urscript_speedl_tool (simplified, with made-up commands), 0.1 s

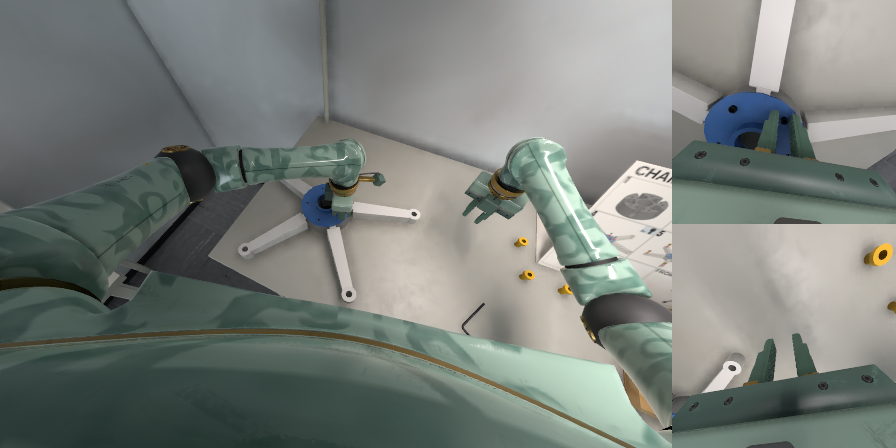R 371 526 301, 0 100 0, 74 0 -67, 24. L 18 554 326, -1 100 -1, -9 -1 -100, 16. Base. Camera 618, 0 89 46, 100 0 0

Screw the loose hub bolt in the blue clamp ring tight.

right: speedl(in_tool([0.000, 0.000, 0.000, 0.00, 0.00, 0.00]), a=5)
right: rq_move(199)
left: speedl(in_tool([-0.009, -0.007, -0.012, -0.01, 0.01, -1.76]), a=5)
left: rq_move(217)
set_base([0.000, 0.000, 0.00])
